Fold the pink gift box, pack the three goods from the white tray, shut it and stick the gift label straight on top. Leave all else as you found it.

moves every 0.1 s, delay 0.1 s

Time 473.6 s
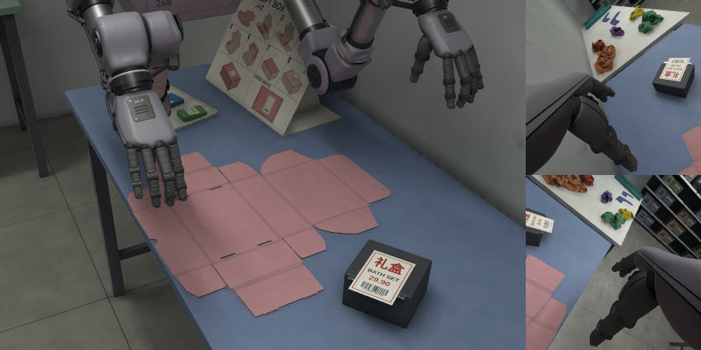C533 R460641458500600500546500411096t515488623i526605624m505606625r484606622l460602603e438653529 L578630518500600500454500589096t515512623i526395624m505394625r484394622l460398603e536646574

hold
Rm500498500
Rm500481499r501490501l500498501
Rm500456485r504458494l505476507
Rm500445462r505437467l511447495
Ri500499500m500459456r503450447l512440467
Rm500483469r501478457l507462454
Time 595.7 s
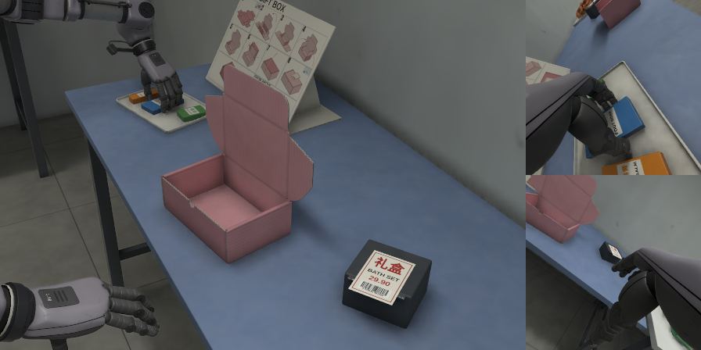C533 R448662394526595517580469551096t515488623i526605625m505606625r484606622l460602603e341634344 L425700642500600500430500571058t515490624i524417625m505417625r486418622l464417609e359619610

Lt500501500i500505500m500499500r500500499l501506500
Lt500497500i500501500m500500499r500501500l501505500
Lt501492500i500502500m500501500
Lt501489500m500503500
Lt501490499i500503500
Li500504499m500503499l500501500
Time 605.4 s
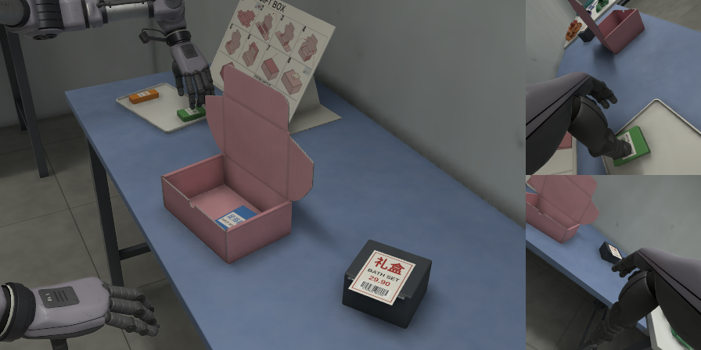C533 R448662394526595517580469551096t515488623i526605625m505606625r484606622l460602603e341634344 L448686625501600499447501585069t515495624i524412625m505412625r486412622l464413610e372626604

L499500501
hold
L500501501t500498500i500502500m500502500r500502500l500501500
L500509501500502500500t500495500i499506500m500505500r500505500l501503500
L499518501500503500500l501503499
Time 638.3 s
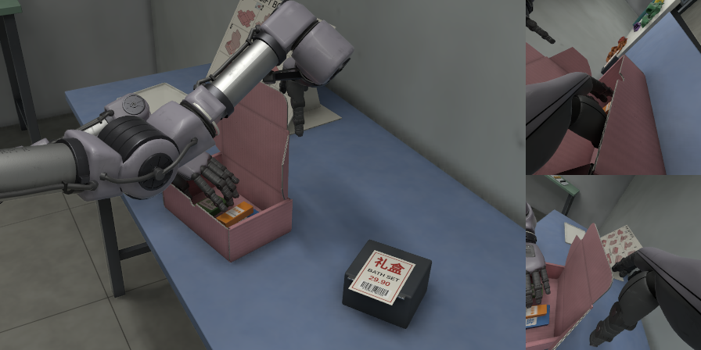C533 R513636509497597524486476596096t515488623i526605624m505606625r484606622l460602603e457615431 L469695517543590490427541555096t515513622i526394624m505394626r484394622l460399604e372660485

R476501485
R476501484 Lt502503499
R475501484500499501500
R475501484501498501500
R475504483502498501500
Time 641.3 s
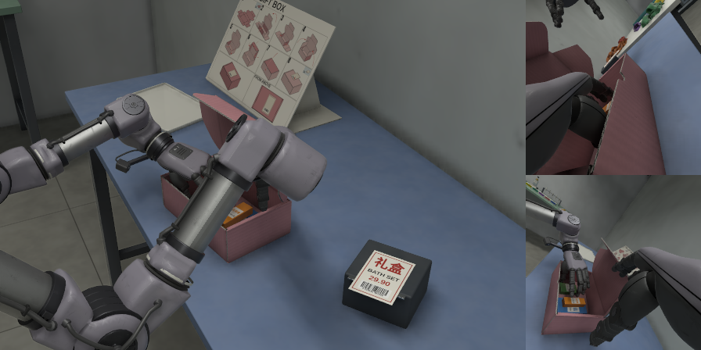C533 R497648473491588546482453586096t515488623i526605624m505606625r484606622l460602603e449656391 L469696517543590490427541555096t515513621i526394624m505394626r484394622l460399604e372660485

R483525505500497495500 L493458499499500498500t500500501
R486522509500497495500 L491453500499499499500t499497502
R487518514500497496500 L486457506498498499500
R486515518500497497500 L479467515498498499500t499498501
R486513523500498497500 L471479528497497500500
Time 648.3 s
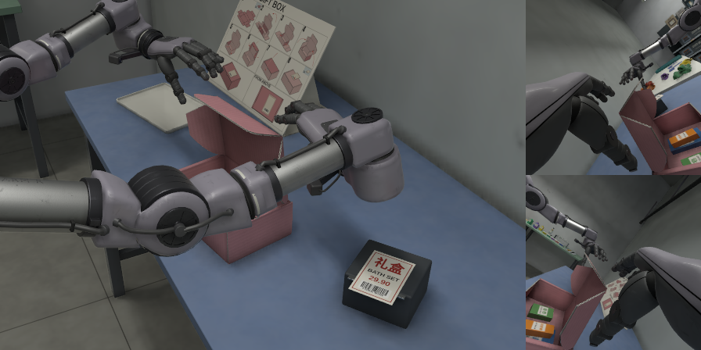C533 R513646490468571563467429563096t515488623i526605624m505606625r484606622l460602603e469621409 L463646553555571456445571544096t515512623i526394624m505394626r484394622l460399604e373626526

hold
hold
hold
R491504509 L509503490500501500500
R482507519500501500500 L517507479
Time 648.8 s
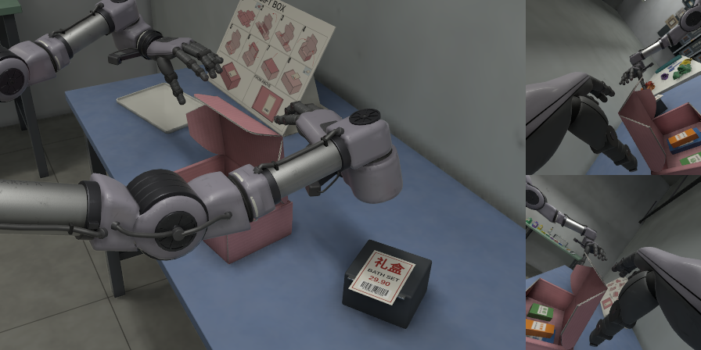C533 R513646490468571563468429563096t515488623i526605624m505606625r484606622l460602603e469622409 L462646553555571456445571544096t515512623i526394624m505394626r484394622l460399604e373626526

R478508522 L519508474500501500500
R479507521 L518507474
R482506519 L516505477
R483504518 L514504479
R484505516 L512505480
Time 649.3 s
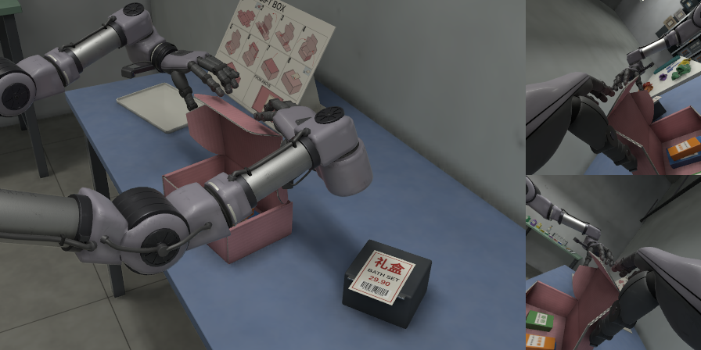C533 R503650500469571563468430563096t515488623i526605624m505606625r484606622l460602603e461632413 L472649540554571455445570545096t515512623i526394624m505394626r484394622l460399604e378631519

R486508512 L509507482
R488512505 L503512486
R489517498 L496516490
R487518492t500502501 L489518489t500498501
R483516488 L484516487
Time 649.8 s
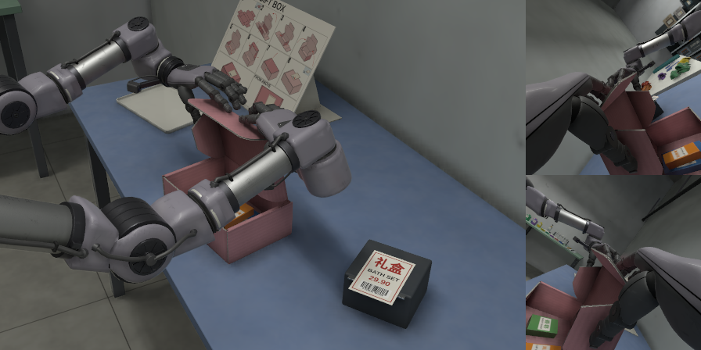C533 R496655505469571563468430564096t515486622i526606624m505606625r484606622l460602603e456638414 L475654532554571455445570545096t515514623i526394624m505394626r484394622l460399604e378638513

R482516485t501503501 L481516487t501497501
R483516484t502503501 L481516487i500502501
R487516484499500500500i500497501 L482516491i500504501
R492516486497500499500t502502501 L484516495501501502500
R499512492492498497500i500496502 L492512501505502506500t501498501i499506502
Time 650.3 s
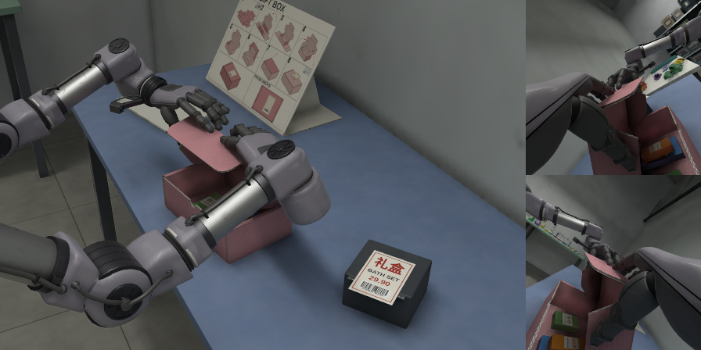C533 R488662497469571563468430563096t514488623i526608623m505608625r484606622l460602603e448651407 L466662526555571455446571545096t515512623i526391623m505394626r484394622l460399604e369651507

R506507499489497495500i499494502 L500507506509503510500
R508503502492498496500t501500500i499492503m500497501 L503503507507502508500i499508503
R505501500496500498500t500499499 L502501504i499509503
Lt500501500m500501500
R499501499t499499500m500499500 Li499507502
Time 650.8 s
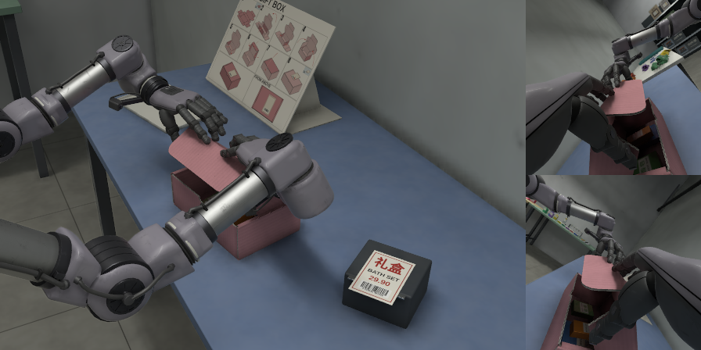C533 R489666495471580553462439570096t516489623i526605625m505606626r484606622l460602603e448650409 L464666527545580460441560553096t515510624i526393624m505393625r484394622l460399604e371649507

Rt499499500 Li499508502
Lt500501500i499508502
Rm500501500 Li499509502
Li499510503
Ri500498501
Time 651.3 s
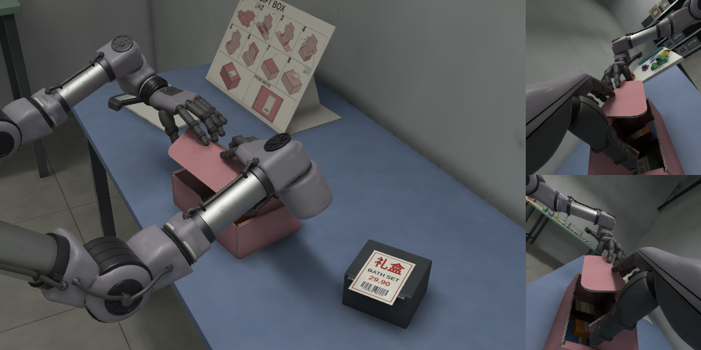C533 R488666495472580553462440570096t515488623i526604625m505606626r484606622l460602603e448650409 L464666527545580460441560553096t515512623i526396625m505394625r484394622l460399604e371649507

Ri500499500 Li499512503
hold
hold
Ri500504499
Ri501506498 Li499505501
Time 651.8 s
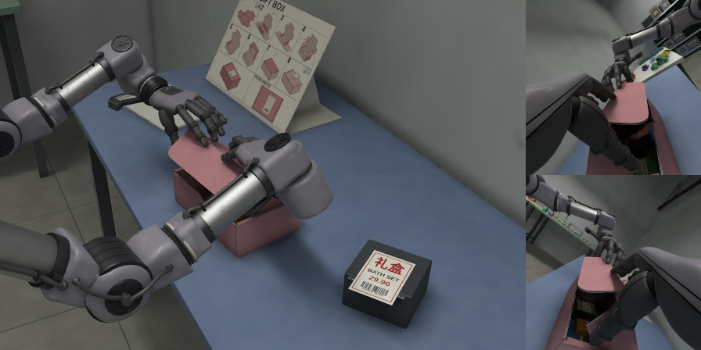C533 R489666495472580553462440570096t515488623i525600626m505606626r484606622l460602603e448650409 L464666527545580460441560553096t515512623i525402627m505394625r484394622l460399604e371649507

hold
hold
hold
Li500504501
hold
hold
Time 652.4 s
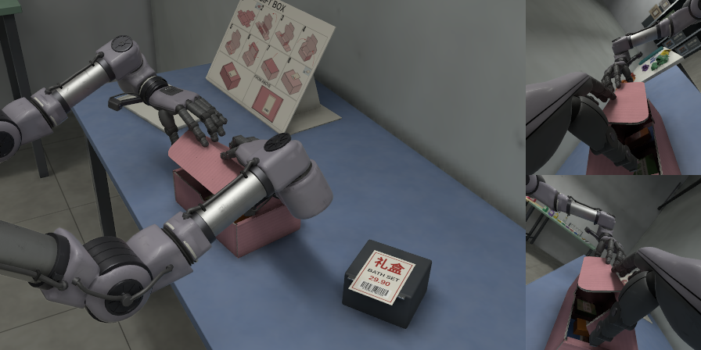C533 R489666495472580553462440570096t515488623i526603625m505606626r484606622l460602603e448650409 L464666527545580460441560553096t515512623i525402626m505394625r484394622l460399604e371649507

Li500504500
Li500503500
hold
Li499505502
Li499506502
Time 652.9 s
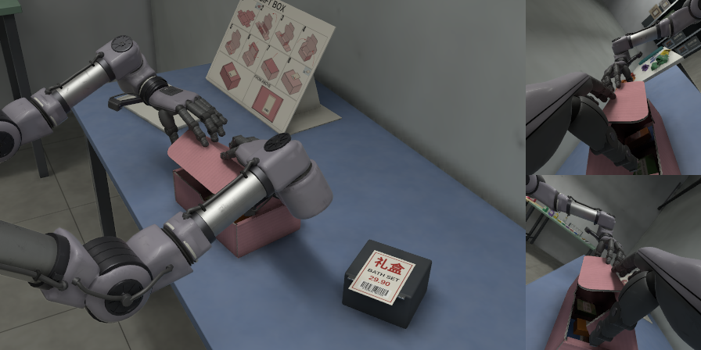C533 R489666495472580553462440570096t515488623i526603625m505606626r484606622l460602603e448650409 L464666527545580460441560553096t515512623i525401626m505394625r484394622l460399604e371649507

Li500505501
Li500503500
Li500502500
hold
hold
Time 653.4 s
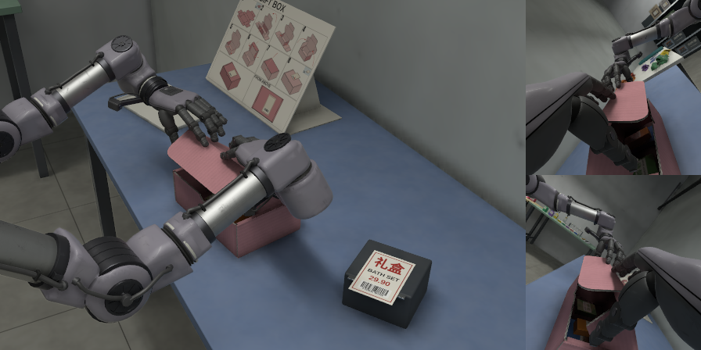C533 R488666495472580553462440570096t515488623i526603625m505606626r484606622l460602603e448650409 L464666527545580460441560553096t515513623i525401626m505394625r484394622l460399604e371649507

hold
hold
Li500504501
hold
hold
Li499505501
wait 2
R505495503499501500500 L505496505501500501500i499505501
R511491507498502499500 L511491511502499502500i500504501
R518490511495504498500 L516490517503498504500
R520493511493506497500 L516494519505497506500
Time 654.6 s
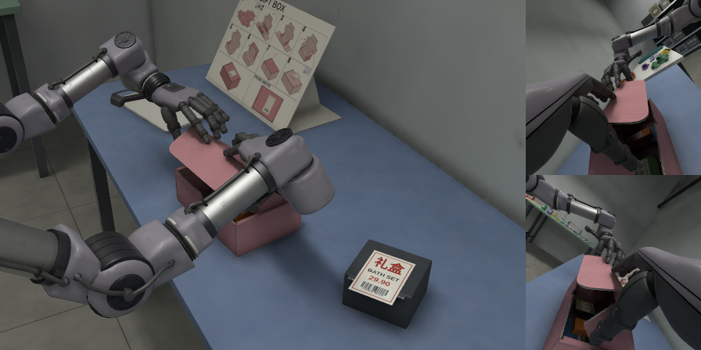C533 R491664496473581552463441572096t515488623i526603625m505606626r484606622l460602603e450647410 L466664529544581461440559554096t515512623i525403626m505394625r484394622l460399604e374646509

R513496506 L510498512i500504501
L503500504
Li500503500
Li500502500
hold
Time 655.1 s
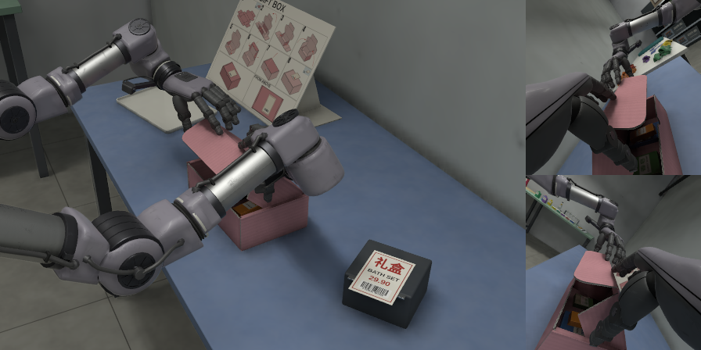C533 R496663499478585548465447577096t515488623i526603625m505606626r484606622l460602603e452643414 L470663535541584465435554554096t515512623i525403627m505394625r484394622l460399604e379639511

hold
R501501500
R501501501 Li500503501
hold
hold
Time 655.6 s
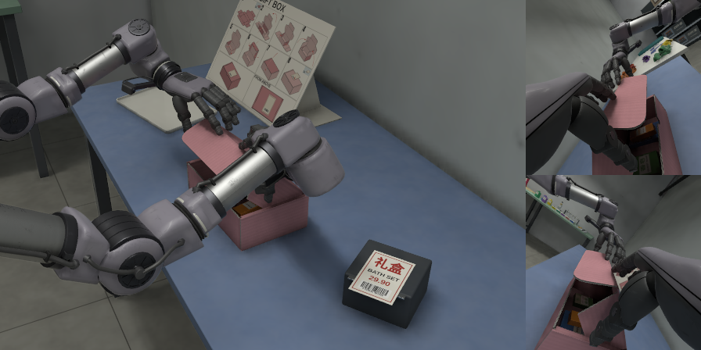C533 R497663499478585549466447577096t515488623i526603625m505606626r484606622l460602603e452643414 L470663535541584466435554554096t515512623i525402626m505394625r484394622l460399604e379639511

Li500504501
Li500503501
Li500502500
R500500500
Li500501500
Li500502501
Li500503501
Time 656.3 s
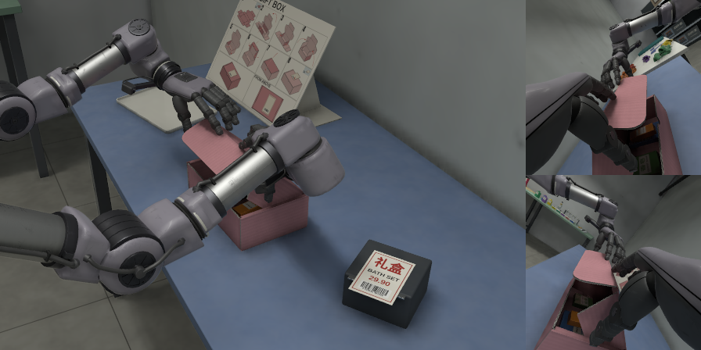C533 R497663499478585549465447577096t515488623i526603625m505606626r484606622l460602603e452642414 L470663535541584466435554554096t515512623i525402626m505394625r484394622l460399604e379639511

Li500502500
Li500501500
Li500500499
hold
hold
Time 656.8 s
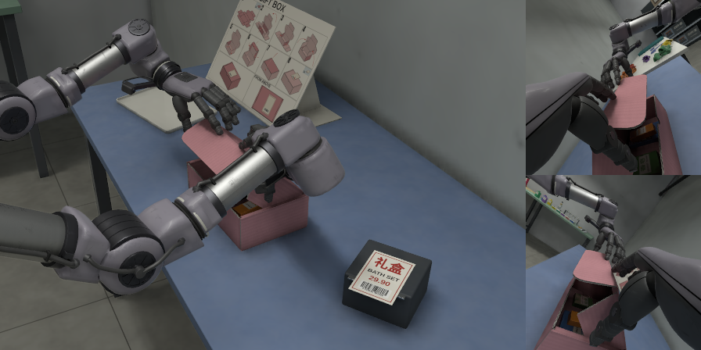C533 R497663499478585549465447577096t515488623i526603625m505606626r484606622l460602603e452642414 L470663535541584466435554554096t515512623i525402626m505394625r484394622l460399604e379639511

L501500500i500501501
Li500502501
Li500503501
Li500504501
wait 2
Li500504501
L500501500
Li500503501
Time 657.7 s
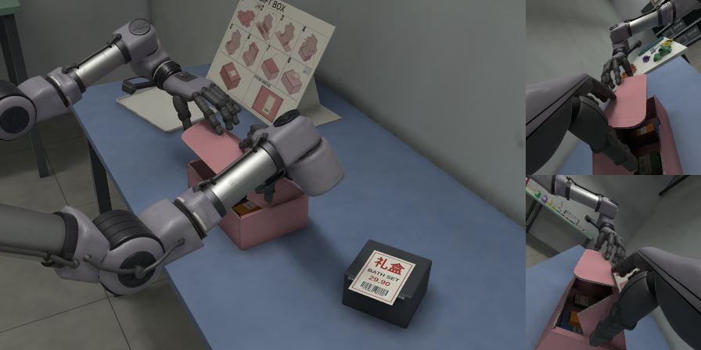C533 R497663499478585549465447577096t515488623i526603625m505606626r484606622l460602603e452642414 L470663535541584465436554554096t515512623i525403627m505394625r484394622l460399604e379639511

Li500502500
Li500501500
hold
Li500502501
hold
Li500501500
Li500500499
Li500499499
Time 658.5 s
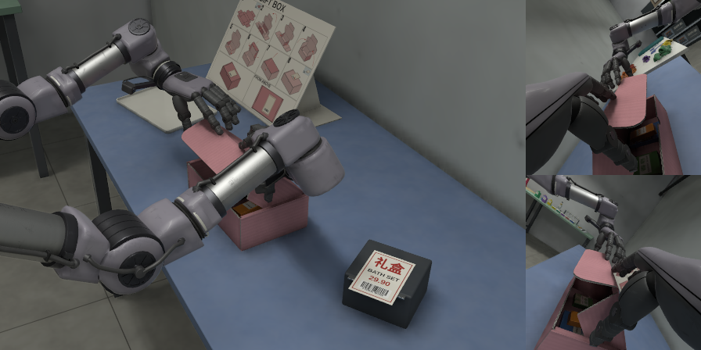C533 R497663499478585549465447577096t515488623i526603625m505607626r484606622l460602603e452642414 L470663535541584465436554554096t515512623i525402627m505394625r484394622l460399604e379639511

hold
Li500502501
Li500503501
hold
Li500501500
Li500501500
hold
Li500501500
hold
hold
Li500502501
Li500503501
hold
Li500504501
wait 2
L499501499i500502500 B501501499
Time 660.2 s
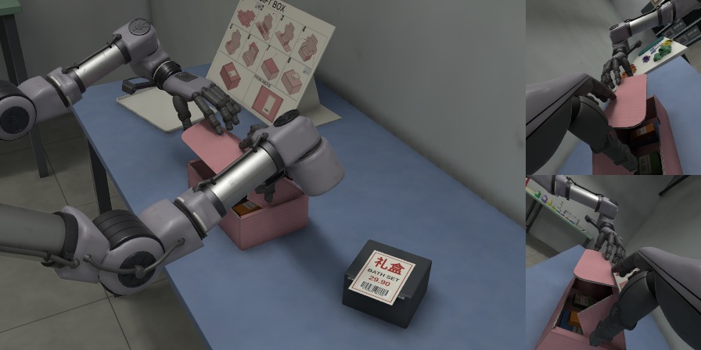C533 R497663499478585549465447577096t515488623i526603625m505606626r484606622l460602603e452642414 L470663535541584466436554554096t515512623i525402627m505394625r484394622l460399604e379639511

R499500499 B501503498
R499500498 L498501498501499501500 B502505497
R498500498500499500500 L496501497 B503506495
R498500497 L496501496500498500500 B505508494
R498500497500498499500 L496500495i500503501 B505509493
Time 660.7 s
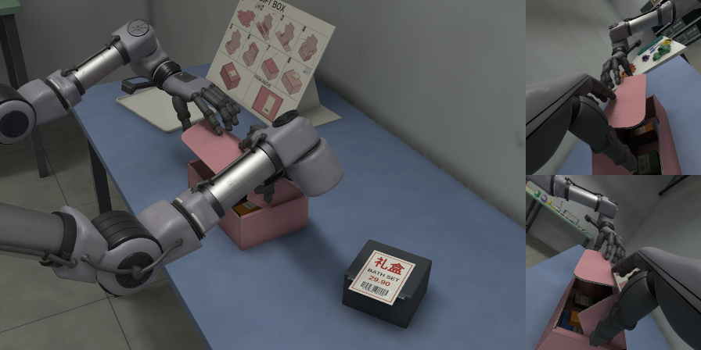C533 R497663499478585549466447577096t515488623i526603625m505606626r484606622l460602603e451643415 L470663534541585466435553555096t515512623i525402626m505394625r484394622l460399604e378641512

R497500497 L495501495500498500500i500503501 B506511492
R497500496500498500500 L495501494 B506512491
R497500495 L494501493500498501500i500505501 B507513490
R497500495500498500500 L494500493500498501500i500504501 B507513489
R496500495500497500500 L494501493500498500500 B508514489
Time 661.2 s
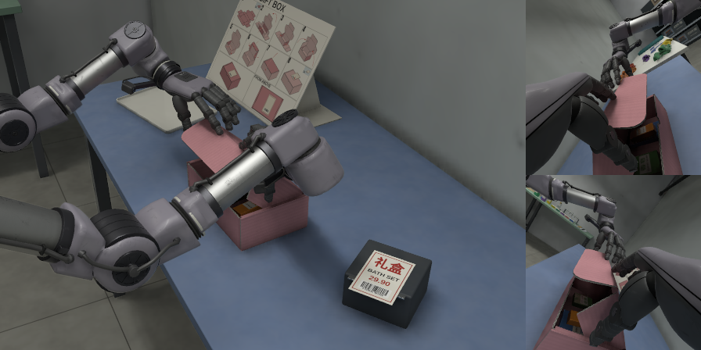C533 R497663499479585549466447577096t515488623i526603625m505606626r484606622l460602603e450644417 L470663534541585466435553554096t515512623i525403626m505394625r484394622l460399604e376647515

R496500495 L494501493500498500500 B508514489
R496500496500498500500 L494501493500498500500i500502500 B508513490
R497500495500498501500 L494501492500498500500 B507513490
R497500496500498500500 L495501493500498501500 B507512490
R497500496499498500500 L495501494500498501500i500504501 B506512491
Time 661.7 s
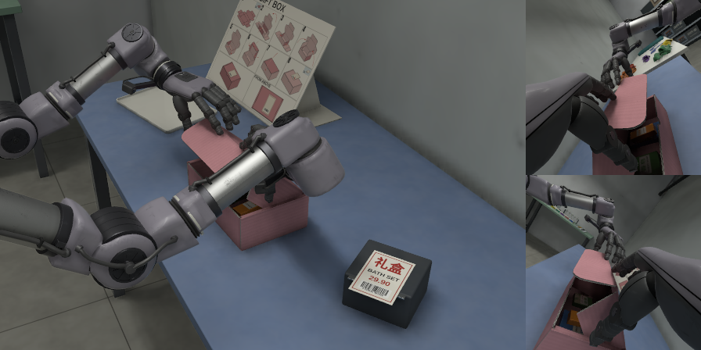C533 R497663499478585549466447577096t515488623i526603625m505606626r484606622l460602603e449645420 L470663534541585466435553555096t515512623i525403626m505394625r484394622l460399604e375653518

R497500496499498500500 L495501494500498500500 B506511492
R498500496 L496501495 B505510492
R498501497500499500500 L497501496500499500500i500503501 B504507494
R499500497 L498502497i500502500 B503506495
R499500498500499500500 L498502498500499501500i500501500 B503504497
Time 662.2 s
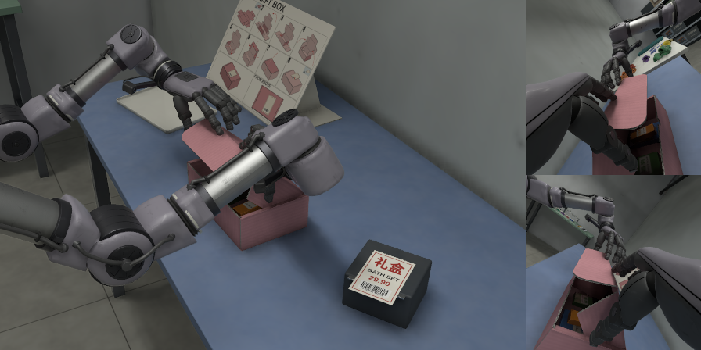C533 R497663499479585548466447578096t515488623i526603625m505606626r484606622l460602603e448646422 L470663534541584466436554555096t515512623i525404627m505394625r484394622l460399604e374657521

L499501499i500499500 B501502498
Li500502501
Li500501500
Li500500499
Li500498499
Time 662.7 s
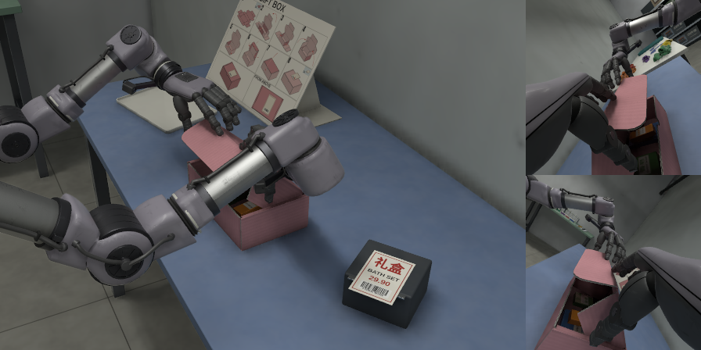C533 R497663499479585548465447578096t515488623i526603625m505606626r484606622l460602603e447646423 L470663534541585465435553554096t515512623i525403627m505394625r484394622l460399604e374657521

Li500500501
Li500501501
hold
Li500499499
hold
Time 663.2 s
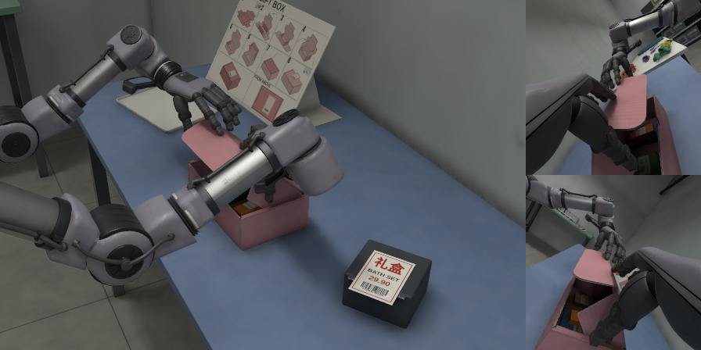C533 R497663499479585548465447578096t515488623i526603625m505606626r484606622l460602603e447646423 L470663534540585465435553554096t515512623i525402627m505394625r484394622l460399604e374657521

Li500498499
L500500500
hold
Li500501500
hold
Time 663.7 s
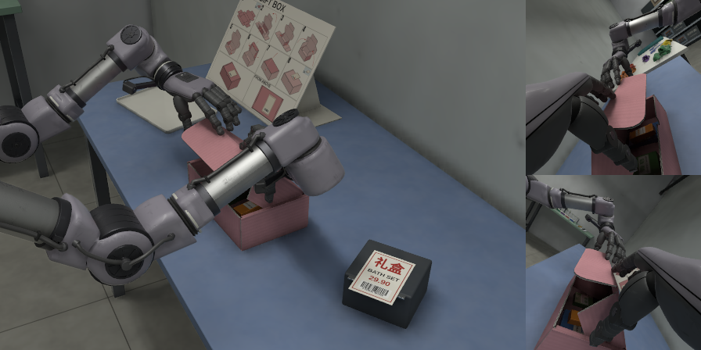C533 R497663499479585548466447578096t515488623i526603625m505607626r484606622l460602603e447646423 L470663534540585466435553554096t515512623i525401626m505394625r484394622l460399604e374657521

R500496500499501501500 Li500502501
R501490501497504502500 Li500503501
R501490502493507504500 Li500504501
R502495503490510507500 L500500500
R502499503488512509500
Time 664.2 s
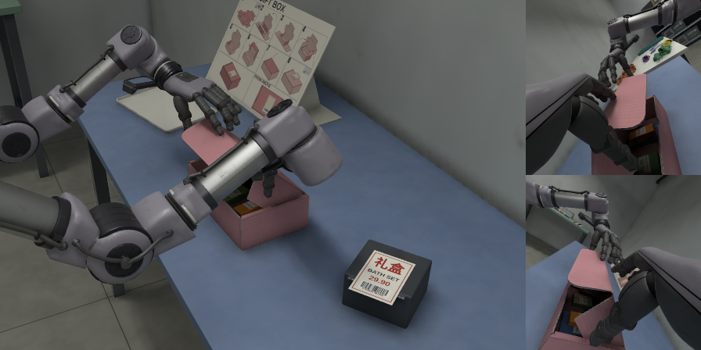C533 R497660499478587543474452584096t515488623i526603625m505607626r484606622l460602603e447646424 L470663534540585466435553554096t515512623i525402626m505394625r484394622l460399604e374657521

R502500503488512508500
R503499503488512508500 Li500503501
R503499503488512508500
R503499503488512508500 Li500504501
R502500503488512508500
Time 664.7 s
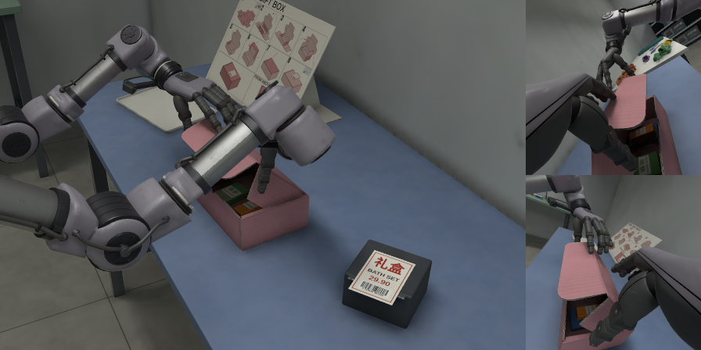C533 R499660500472592528501471596096t515488623i526603625m505607626r484606622l460602603e445645429 L470663534540585466435553554096t515512623i525403627m505394625r484394622l460399604e374657521

R502500503488512508500
R503500503488512508500
R503499504488512508500 Li500503500
R503500503488512508500 Li500502500
R503499503488512508500
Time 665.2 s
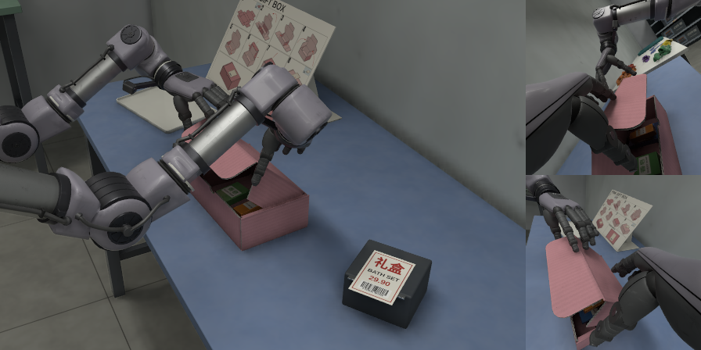C533 R500659501462591515527495596096t515488623i526603625m505607626r484606622l460602603e445641436 L470663534540585465435553554096t515512623i525403626m505394625r484394622l460399604e374657521

R503500503488511508500
R498496506491509506500
R491491511494506503500 Li500503501
R486494515
R483501518 Li500504501
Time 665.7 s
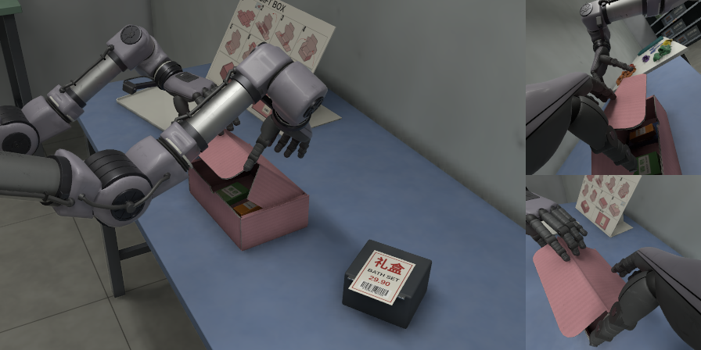C533 R498657505455589507542514590096t515488623i526603625m505607626r484606622l460602603e444636442 L470663534540585466435553554096t515512623i525402626m505394625r484394622l460399604e374657521

R484510513500500501500
R487516505 Li500505501
R492513499500500500500
hold
hold
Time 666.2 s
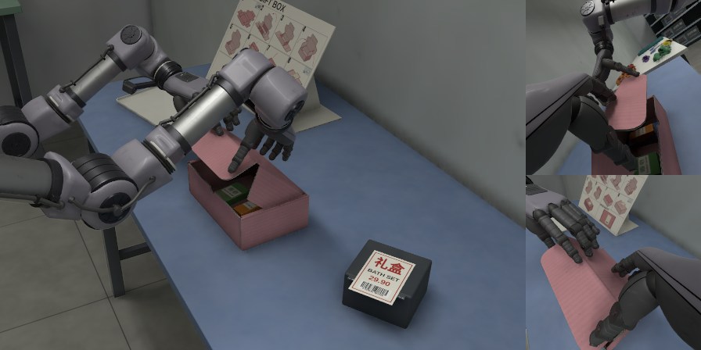C533 R491662509454589507542515590096t515488623i526603625m505607626r484606622l460602603e438639446 L470663534540585465435553554096t515512623i525404627m505394625r484394622l460399604e374657521

Li500503501
hold
Li500501500
hold
Li500500499
L500499500
L501494501499498502500i500499500
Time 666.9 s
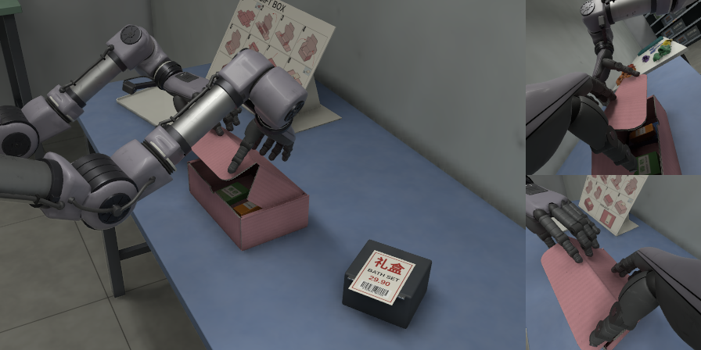C533 R491662509454589507542515590096t515488623i526603625m505607626r484606622l460602603e438639446 L470663534540585466435553555096t515512623i525403626m505394625r484394622l460399604e374657521

L502489502499497505500
L503491503498494509500i501494499
L504496504497492513500i501493498
L505499505497491515500
L505499506498491515500
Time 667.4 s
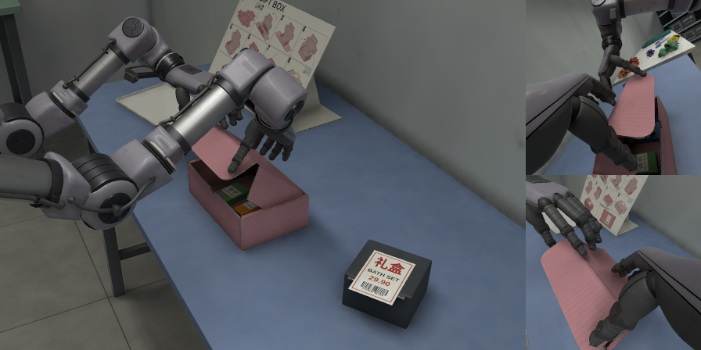C533 R491662509454589507542515590096t515488623i526603625m505607626r484606622l460602603e438639446 L471660535532588466424546547096t515512623i526397625m505394625r484394622l460399604e378655521

L505499506498491515500
L505499505497491514500
L505500506497490515500
L504499506497490515500
L505499505498491514500
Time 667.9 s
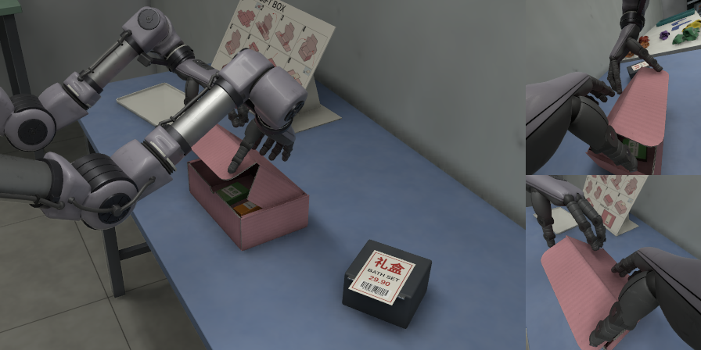C533 R491662509454589507542515590096t515488623i526603625m505607626r484606622l460602603e438639446 L473660539512593464408524530096t515512623i526395624m505394625r484394622l460399604e385649520

L504500505498491514500
Rt500501499 L505500506497491515500
L505499506497491515500
L505499506498491514500
Rt500502500 L504498502498492512500
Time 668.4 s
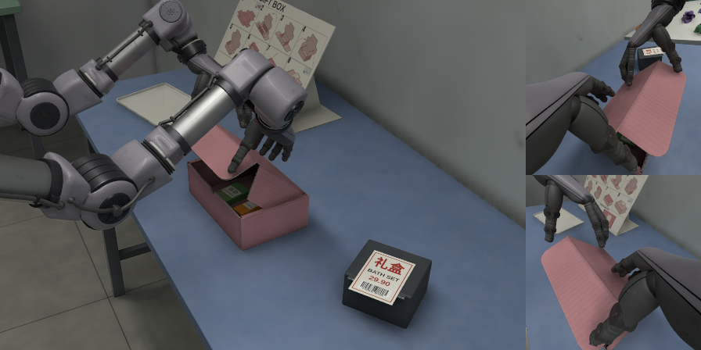C533 R491662509454589507542515590096t515488622i526603625m505607626r484606622l460602603e438639445 L475659542493591459401498512096t515512623i526395624m505394625r484394622l460399604e393641521

Rt500504501 L505494493499495508500
Rt500505502 L507491484500498503500
L508497479500499501500
Rt500503501 L506506480
L500513485
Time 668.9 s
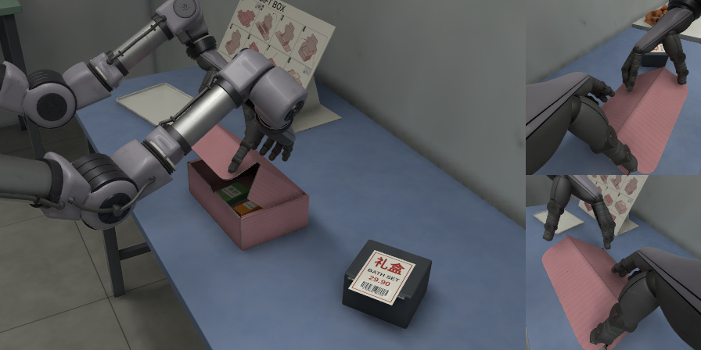C533 R491662509454589507541515590096t515490623i526603625m505607626r484606622l460602603e438639445 L478657537485589456401485504096t515512623i526395624m505394625r484394622l460399604e398636517

L496515490
L496510496
L499503499
hold
hold
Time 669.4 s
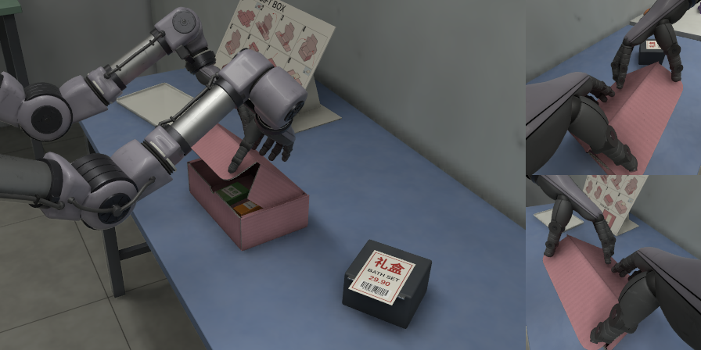C533 R491662509454589507541515590096t515491623i526603625m505607626r484606622l460602603e438639446 L477662532485589456401485504096t515512623i526395624m505394625r484394622l460399604e397640512

hold
hold
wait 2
R500506501 L500505501
R499510501 L499510501
R499508500 L499508501
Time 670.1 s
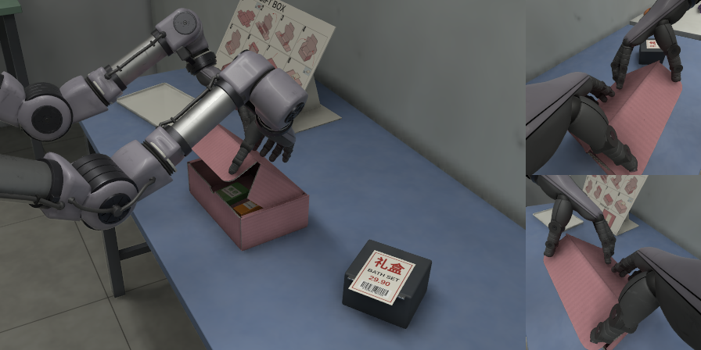C533 R492663509454589507541515590096t515491623i526604625m505607626r484606622l460602603e438639445 L477663532485589456401485504096t515513623i526395624m505394625r484394622l460399604e397640512

hold
hold
hold
Rt499502500
R500500500501501499500t499508503i500498501m500498500r500498500l500499501 L499500500500500499500t500498501i499506501m500502500r500502500l500502501
R500499497505503498500t499506502i499495501m500495500r500495500l501496502 L497499502499498495500t500495501i499509501m500505500r500505500l501504502
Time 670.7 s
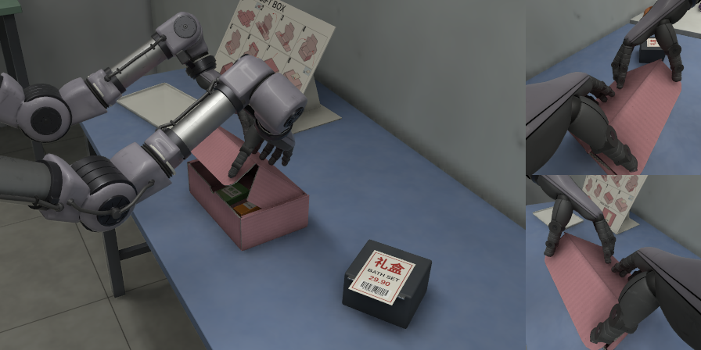C533 R491665509454589507542515590096t515491623i526604625m505607626r484606622l460602603e437640445 L477665532485589456401486504096t515512623i526395624m505394625r484394622l460399604e396641512

R500498493508505497500t500505501i499492500m500491499r501492500l501494503 L494498503499495492500t500492501i499511501m500508500r501508500l501506503
R498500492507504497500t500501500i499490500m500490500r501490500l502493503 L493500502499496492500t500490501i499510500m500510500r501510499l501507503
R497502494505501498500i499490499m500489500r501490500l501495503 L494501501499499495500t499490500i499510500m500511500r501510499l502507503
R499502497504499498500i500501500m500489500r501489500l501495502 L496502501499501496500t499500500i500499500m500511500r501510500l502509502
R500502497504498498500t500499500m500489500r501489500l501494503 L497502501500502496500t499494501i500503501m500501500l501504501
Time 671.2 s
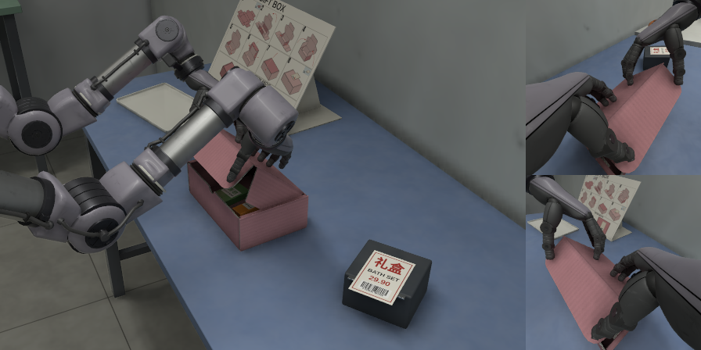C533 R491664507459589518546503588084t515494624i525591625m505593625r485593622l462594607e434647441 L475664533497589454400497500079t516502624i524410625m505407625r485407621l463410609e391647512

R499503497504498499500t500510502i500496501m500501500r500496500l501494502 L497504500500502496500t500492501i500504500
R499504498504498499500t500510502m500503500 L498504500499502496500t499490501r500502500l500499500
R500504499505498498500 L500503501499502495500t499493501m500501500
R501503501506497498500t500504500 L501503501499503494500t499495500i500505500m500502500l500502500
R501504501507496498500 L501504501499504492500t500496500
